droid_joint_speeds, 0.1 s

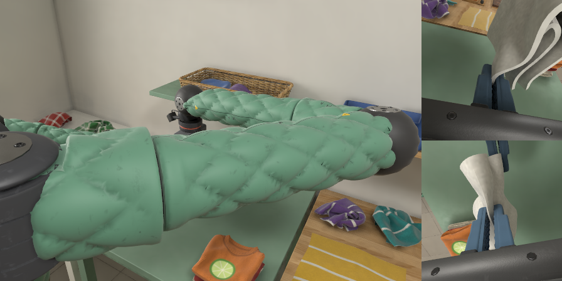R joints 88 40 -98 117 -96 82 -12, 663 -90 1042, 0 0 -100, 100 -1 0, 8. L joints 52 41 -78 103 131 -30 -79, 690 -46 943, -1 -97 -26, -100 1 0, 3. Torso joints 797. Base. Camera -31 -546 1558, 77 43 -46, 50 -87 3

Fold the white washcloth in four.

[0.05, 0.00, 0.05, -0.01, 0.08, 0.05, -0.02, 0.95, 0.07, 0.02, 0.00, 0.05, -0.02, 0.00, 0.10, 1.00, 0.001, 0.000, 0.000, 0.00]
